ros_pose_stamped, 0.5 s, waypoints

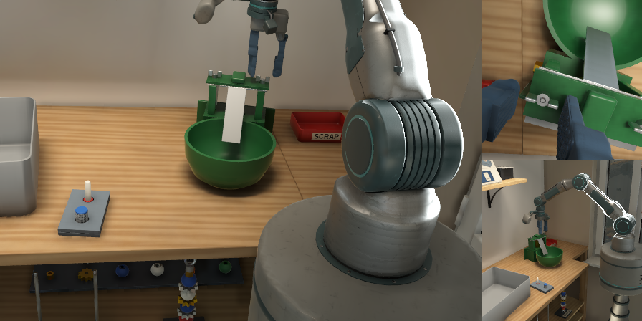R 637 254 217, 0 1 -100, -8 100 1, 41. Base. Camera -701 149 741, 86 8 -50, 14 -99 9
pose: {position: {x: 0.6368, y: 0.2544, z: 0.2166}, orientation: {x: 0.040, y: -0.999, z: -0.004, w: 0.000}}
gripper: {position: 0.0412}
base: {forward: 0.0000, left: 0.0000, turn_left: 0.000}

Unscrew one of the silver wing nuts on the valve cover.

pose: {position: {x: 0.6367, y: 0.2515, z: 0.2016}, orientation: {x: 0.040, y: -0.999, z: -0.004, w: -0.001}}
